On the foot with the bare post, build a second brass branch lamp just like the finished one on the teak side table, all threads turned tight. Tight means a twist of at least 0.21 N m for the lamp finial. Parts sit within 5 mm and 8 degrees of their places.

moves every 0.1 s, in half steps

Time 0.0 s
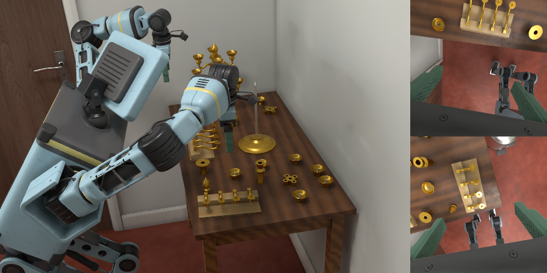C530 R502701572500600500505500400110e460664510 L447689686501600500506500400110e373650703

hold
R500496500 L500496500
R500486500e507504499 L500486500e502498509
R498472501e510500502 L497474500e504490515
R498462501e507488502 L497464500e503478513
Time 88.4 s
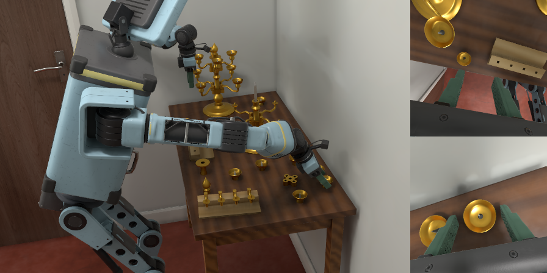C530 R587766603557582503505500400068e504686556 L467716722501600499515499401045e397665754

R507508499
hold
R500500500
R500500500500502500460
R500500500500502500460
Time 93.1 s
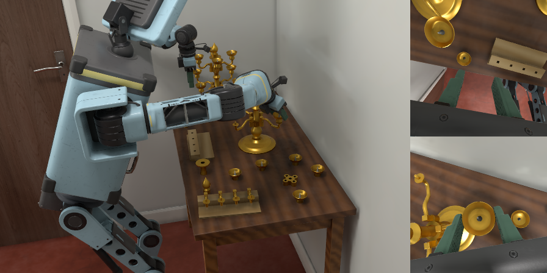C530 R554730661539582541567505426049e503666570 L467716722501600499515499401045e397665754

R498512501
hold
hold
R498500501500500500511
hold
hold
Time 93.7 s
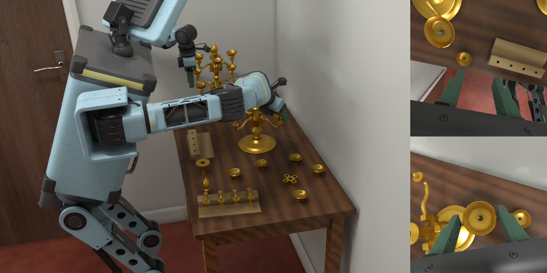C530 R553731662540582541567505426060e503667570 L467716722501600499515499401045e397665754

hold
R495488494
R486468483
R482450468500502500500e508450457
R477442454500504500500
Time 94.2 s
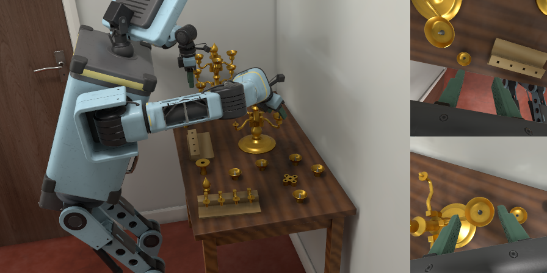C530 R551725658540582541567505426060e504661565 L467716722501600499515499401045e397665754

R496462433499508498508
R528502412497514500500
R550540401497518500500
R560562406497520500500
R560576416499518498500
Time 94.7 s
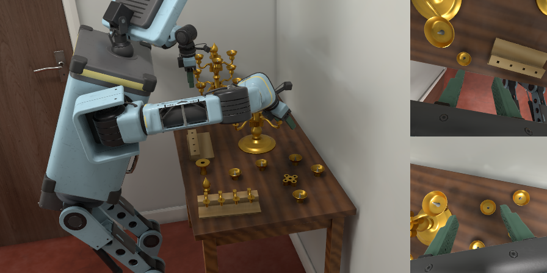C530 R558727636546582534557503418068e506659549 L467716722501600499515499401045e397665754

R560584425497518497500
R560590432496520498500
R561592442497520500500
R552586459499516498500
R540568480499512498500
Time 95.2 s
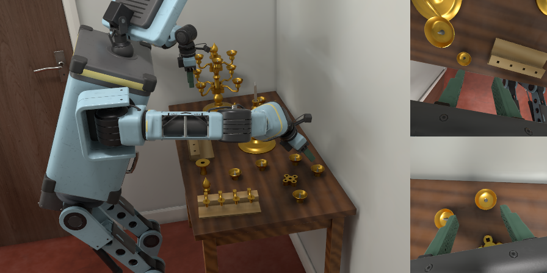C530 R573750619551582524542501409068e506674547 L467716722501600499515499401045e397665754

R526542494499508498500
R511516501
R503502500
hold
hold
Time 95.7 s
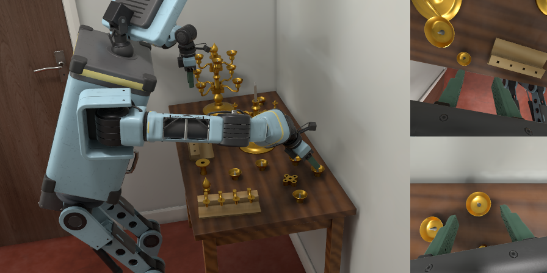C530 R577756618553582522539500408068e506678550 L467716722501600499515499401045e397665754

R511516507
R522534511
R529546513
R530542514
R522534511
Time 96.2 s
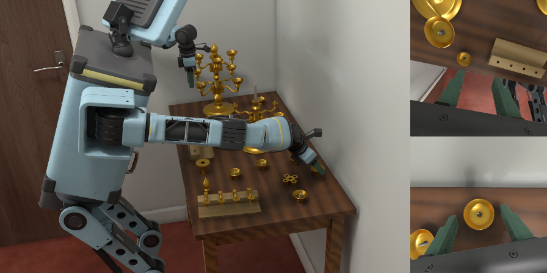C530 R583765621553582522539500408068e503687560 L467716722501600499515499401045e397665754

R514522507
R507510502
hold
hold
R502500499500500500460
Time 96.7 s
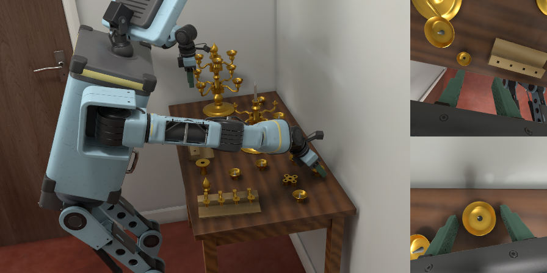C530 R584767621553582522539500408068e501690564 L467716722501600499515499401045e397665754

R502500499500500500460
R500500500500500500460
R498500501500500500460
R500500500500500500490
R500500500500500500490
R500500500500500500490
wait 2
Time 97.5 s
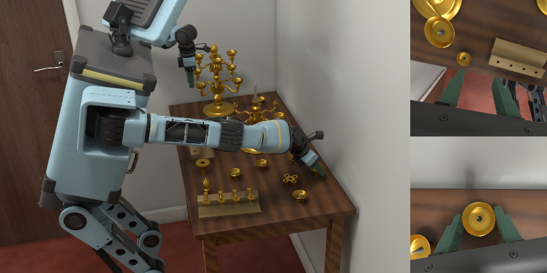C530 R584767621553582522539500408049e501690564 L467716722501600499515499401045e397665754

hold
hold
R498474501500498500500
R494444505500494500500
R476416515500486500500
R452406527500480500500
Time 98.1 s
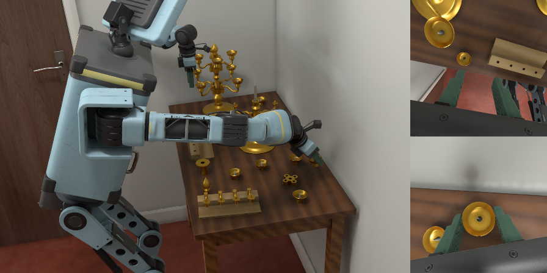C530 R580754624551582526545500411049e504682558 L467716722501600499515499401045e397665754

R437402537500476497500
R424406543502476499500e511422463
R415414548500476500500
R409422550500474500500
R404432554500474500500
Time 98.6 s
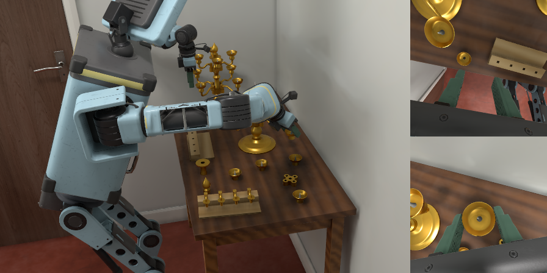C530 R559731636546581537564499423049e506663549 L467716722501600499515499401045e397665754

R400438555500476500500
R395448558500474500500
R391456560502474499500
R389466561502476499500
R389476564500476500500
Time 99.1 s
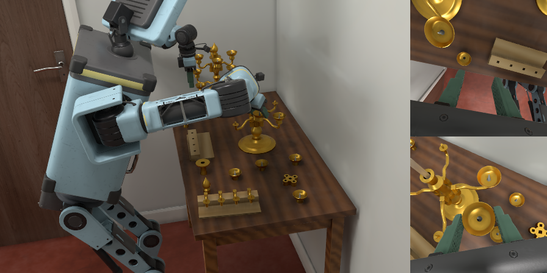C530 R531719652537580547580498439049e506654552 L467716722501600499515499401045e397665754

R392492567500474500500e492488550
R400508565502476499500e492500553
R430526553502482499500e493512548
R463534536500486500500e495522535
R487524519500492500500
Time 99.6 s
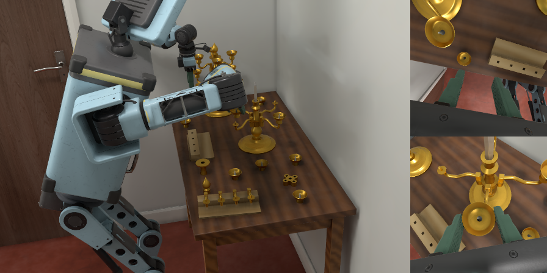C530 R513724665529580552589498454049e504655564 L467716722501600499515499401045e397665754

R497510505
hold
hold
R499504493
R496508485
R494512484501500502500
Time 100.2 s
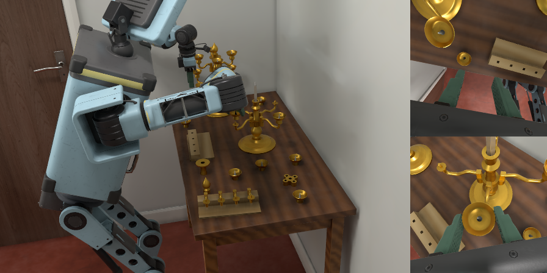C530 R512725664529580553589498454049e504656563 L467716722501600499515499401045e397665754

R494510489
R498510494
R499510498
R500510500
R500508500
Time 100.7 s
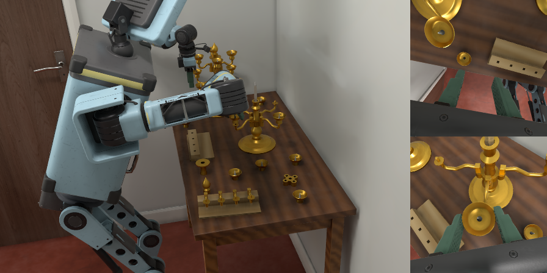C530 R511728663528580553589499455049e505658562 L467716722501600499515499401045e397665754

hold
hold
hold
R501506502
R503514503
hold
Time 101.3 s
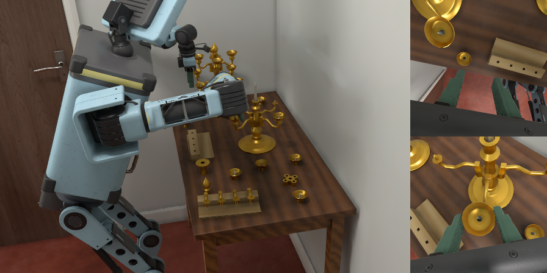C530 R511730663528580553589499455049e505659563 L467716722501600499515499401045e397665754

hold
hold
R503502500500500500511
hold
hold
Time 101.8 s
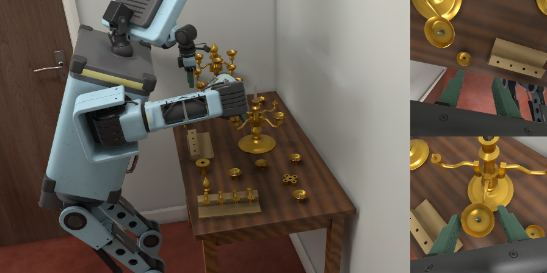C530 R512731663528580553589499455060e505660563 L467716722501600499515499401045e397665754

hold
R497496497
R493482488
R488462476
R483448467
R481436464500502500500
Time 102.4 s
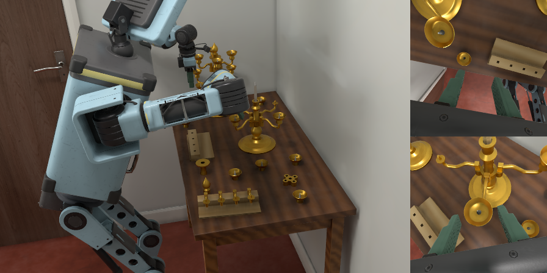C530 R509724659528580553589499455060e505655558 L467716722501600499515499401045e397665754

R486418470502506499500
R492400478503508500500e489430471
R495390488503510500500e485428479
R499386498503510500500e480434491
R505386506502510499500
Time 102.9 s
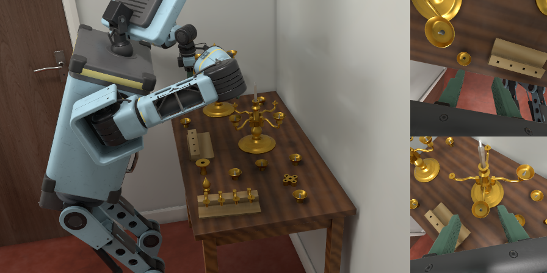C530 R507697654533578553585499448060e502638551 L467716722501600499515499401045e397665754

R509390511502510499500
R507388515504508499500
R507398515503508500500
R506420511502508499500
R504444505
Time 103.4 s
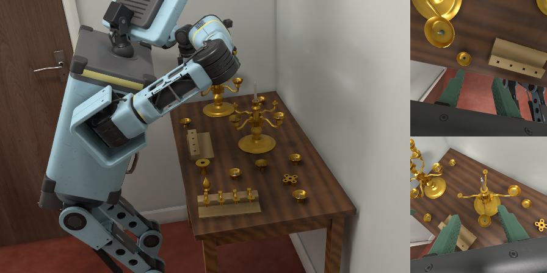C530 R509670657538577552581500441060e496626552 L467716722501600499515499401045e397666754

R501472502
hold
hold
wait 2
L502502499
L502504496501502502500
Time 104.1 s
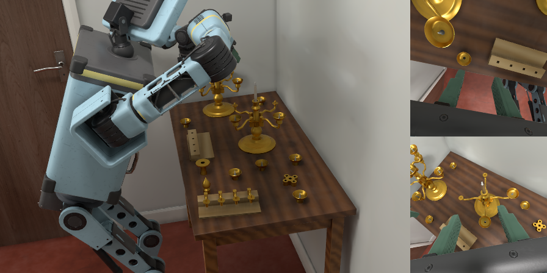C530 R509666657538577551581500441060e496625552 L467716722501600499515499401045e397666754

L502506493
L502508490501504504500
L504510486501504504500
L503512482501506504500
L503516479501506507500
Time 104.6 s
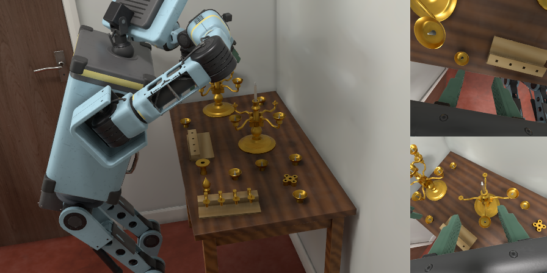C530 R509666657538577551581500441060e496625552 L468719719498600501511501401045e401666754

L505520475501508507500
L504522471499508508500
L503526466498508507500
L502530459496510508500e537518498
L501532455496510508500e543526495
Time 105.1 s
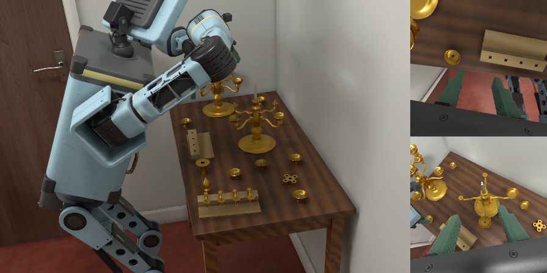C530 R509666657538577551581500441060e496625552 L469725710490600500503501400045e411668754

L498536450495510509500e542530494
L496536446493512511500e543534493
L493538438491512510500e545540489
L489542434489510509500e540550485
L485542429488508510500e536554483
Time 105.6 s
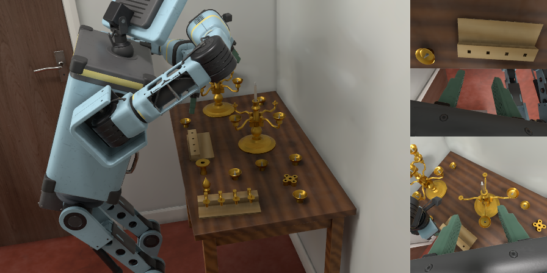C530 R509666657538577551581500441060e496625552 L467735695481598495493494400045e422678751

L479542424485508513500e533560480
L475540420483508511500e528566477
L471538418482506513500e521572472
L469534416479504512500e513574469
L464532416479502512500e505578465
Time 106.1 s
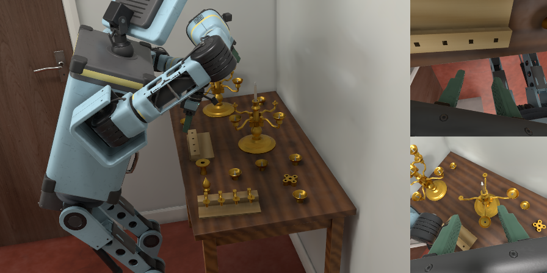C530 R509666657538577552581500441060e495624552 L460746674469593482489477403045e429696744

L460528414477500514500e496580461
L457522414477496514500e488580458
L457518414476494515500e480578454
L455512418477494516500e472576451
L456508422477492516500e463572450
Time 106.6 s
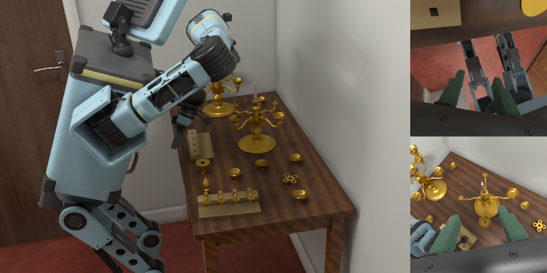C530 R509666657538577552581500441060e496624552 L448751651457582463496457410045e425717733

L457504424477488516500e456568451
L460500430477486516500e451562447
L461494434478486518500e447556445
L464492438481486518500e444550445
L467492444481484518500e441544445
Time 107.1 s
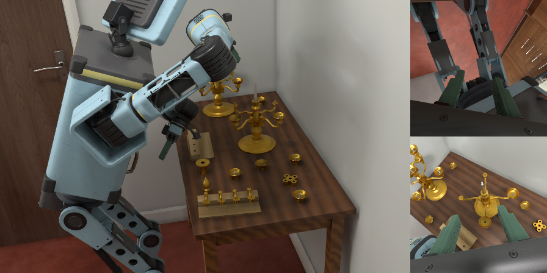C530 R509666657538577552581500441060e496624552 L437751633451565442514441421045e412734718

L470490452483484517500e439536449
L473488455484484518500e441530450
L477488460486484517500e442524452
L479490465488484517500e443518454
L481492471490484516500e446514457
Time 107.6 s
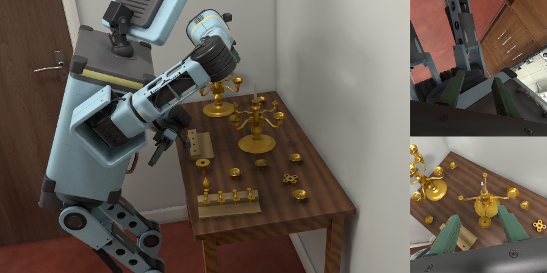C530 R509666657538577552581500441060e496624552 L431748622451549428534435432045e396741705

L484492474490486516500e450508461
L486492477492486515500e455506465
L489492483495488512500e462504469
L491496486495490509500e467502473
L493496488495492509500e472500476
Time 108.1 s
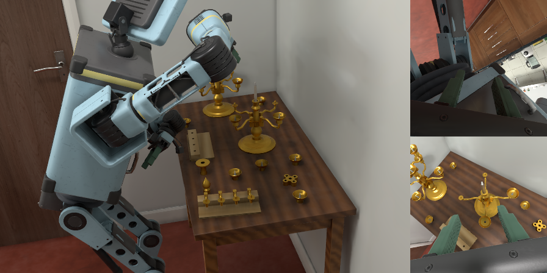C530 R509666657538577552581500441060e496625552 L427746616455536418552436443045e384743696

L492498491496494508500e477498482
L495498494498496504500e484500487
L497498497500496503500
hold
hold
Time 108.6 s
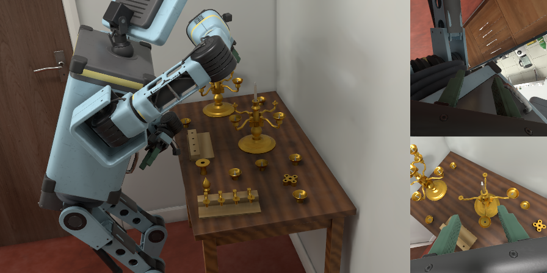C530 R509666657538577552581500441060e496625552 L426745615457533416557437447045e380742694

hold
hold
B502503503
B505507507
B509512511
L503500503 B512517515
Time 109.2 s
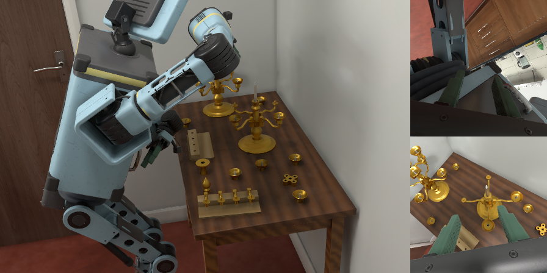C530 R509666662537577552582500442060e498624557 L427746618459533415558437447045e380742696

B515521520
B517525523
B519529526
B521532529
B523534532
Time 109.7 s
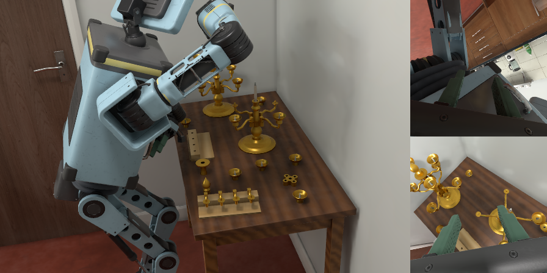C530 R511666690532577556587500451060e509624581 L434745638467533411563437454045e380743710

B525536534
B526538535
B526539536
B526539536
B526539535
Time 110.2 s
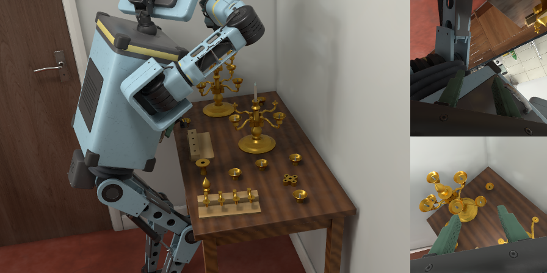C530 R509666727524577559593500463060e521624619 L439745665479533408568437462045e376743729

B525538535
B525536534
B523534532
B522532529
B520529527
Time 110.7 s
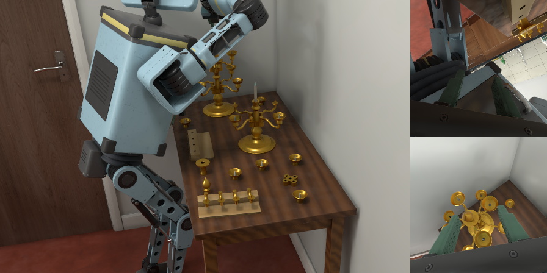C530 R503666760517577562597500474060e528624654 L441745690490533406572437471045e370743746

B518526524
B515522520
B512517516
B509513512
B506508508
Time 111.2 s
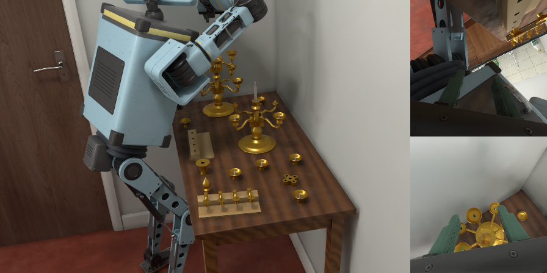C530 R498666777513577563598500480060e530624676 L440746704496533406574437475045e366743756

B503504504
hold
hold
hold
hold
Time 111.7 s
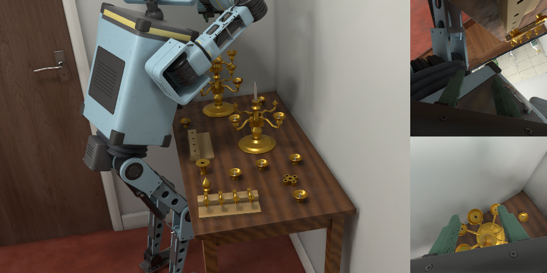C530 R498666778513577563598500481060e530624677 L440745704497533406574437476045e366743756

hold
R509486498496514501500
R523474494491528502500
R546484490485542504500
R568510485482554507508
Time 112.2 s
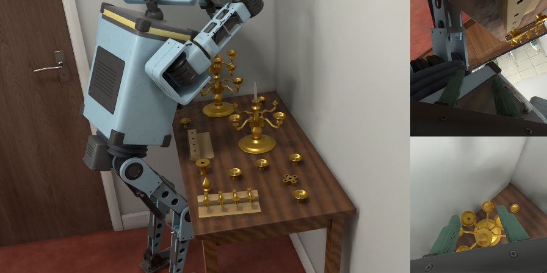C530 R505663776524582552591500458060e527621679 L440745704497533406574437476045e366743756

R575534484482560510500
R571548482482560513500
R563560482483562514500
R557566484484562516500
R550570485486562517500e496528529
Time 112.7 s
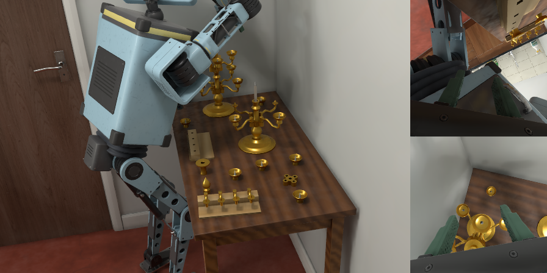C530 R522678771534592521554500416068e525625685 L440745704497533406574437476045e366743756

R547574484490564519500e499532530
R541576487493564519500
R537580488494564521500
R532582492498566523500
R530584493501566523500
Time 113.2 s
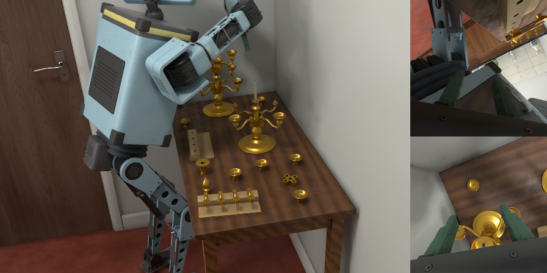C530 R532699768520598499495500400068e526637692 L440745704497533406574437476045e366743756

R529584494504566523500
R527584495505566522500
R526586497508566522500
R523588499512566521500
R521586503514566520500
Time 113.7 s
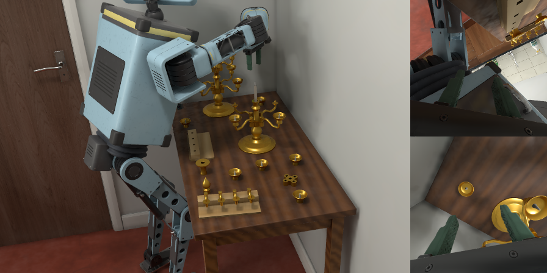C530 R539722767499600501438500422068e532653692 L440745704497533406574437476045e366743756

R521586506517568517500
R521588506517568514500e521544475
R521588506520566512500
R518584509522564511500
R517580512522562508500
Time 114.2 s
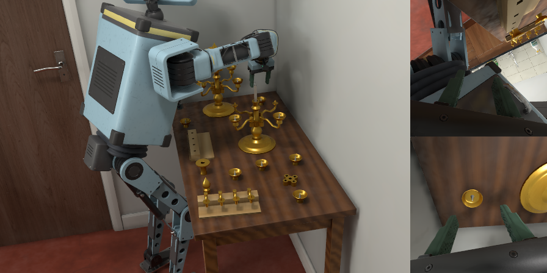C530 R544746769493597522404500472068e537666686 L440745704497533406574437476045e366743756

R513566513518550503500
R506548511514536501500
R502524506508520501500
R501508502503508500500
hold
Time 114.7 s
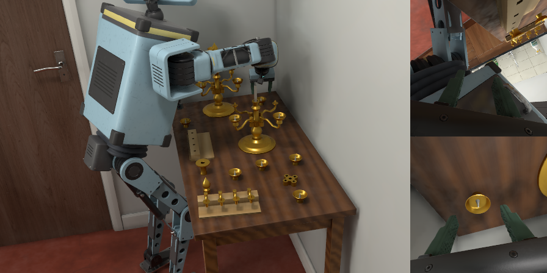C530 R546754771498595531400500495068e538671684 L440745704497533406574437476045e366743756

hold
R501518507
R500538513
R498552517
R500550516
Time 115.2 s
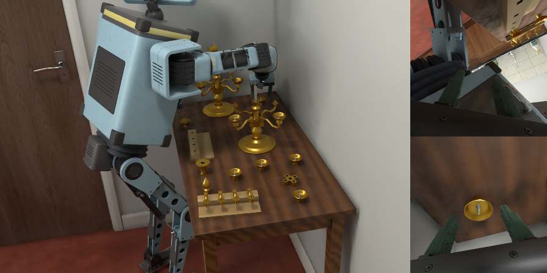C530 R546762774498595531400500495068e536677687 L440746704497533406574437476045e366743756

R497540513
R499526508
R501512504
hold
hold
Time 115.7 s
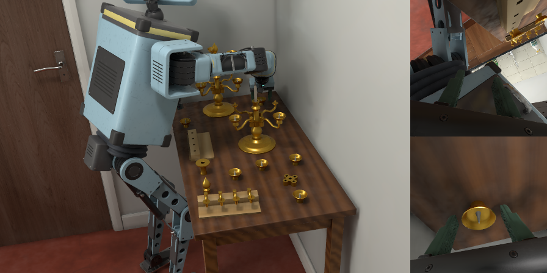C530 R546767775498595531400500495068e532682690 L440745704497533406574437476045e366743756

R500500500500500500460
R500500500500500500460
R500500500500500500460
R500500500500500500460
R500500500500500500490
R500500500500500500490
R500500500500500500490
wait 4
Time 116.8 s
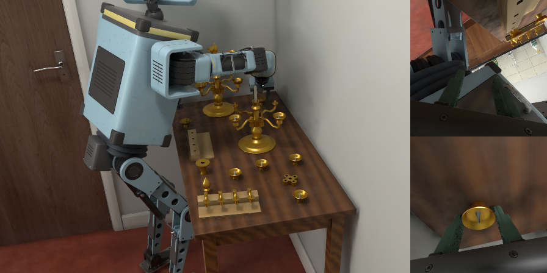C530 R546767775499595531400500495049e532682690 L440745704497533406574437476045e366743756

R500474497500498500500
R501444489500494500500
R509420464500488500500
R512412436498482501500
R517410413498480504500e552426410
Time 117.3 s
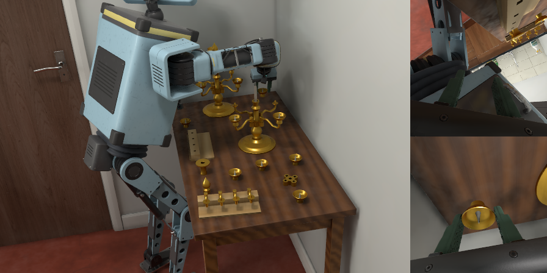C530 R547750765496595530401500485049e540671680 L440745704497533406574437476045e366743756

R519418404498480504500
R521426397498478504500
R521430394498478504500
R523434390497478503500
R523440387497478503500
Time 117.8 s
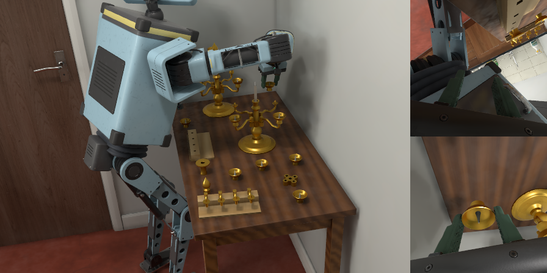C530 R552731737488595527406498466049e549658652 L440745704497533406574437476045e366742756

R522446383497478503500
R521454381497480503500e497480393
R520466380498480504500e490486394
R515480384498480504500
R506502407497482503500
